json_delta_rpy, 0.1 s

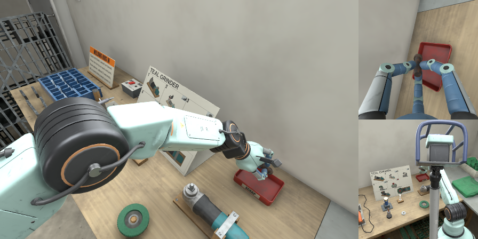R 757 -201 118, 58 -40 -71, -68 24 -69, 9, tips 0 -13 143, 10 6 142, -10 6 142. Base. Camera 277 -270 664, 54 53 -66, 71 -70 1

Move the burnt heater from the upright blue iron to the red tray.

{"arm": {"position": {"x": 2.0, "y": -1.3, "z": -6.3}, "grip": 0.13}}
